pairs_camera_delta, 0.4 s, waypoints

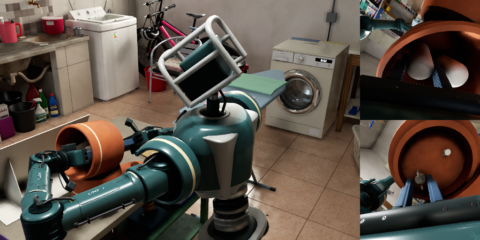R -227 95 1351, -52 13 -84, -78 34 53, 29. L -291 109 1251, 53 -12 84, -83 14 55, 48. Base. Camera 865, 0 -91 -41

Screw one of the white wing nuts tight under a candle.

R: position x=-7 y=+2 z=-11 rotation rx=+0.0 ry=+0.1 rz=+0.0 grip=-17 | L: position x=+0 y=+0 z=+0 rotation rx=+0.1 ry=+0.0 rz=+0.0 grip=-3
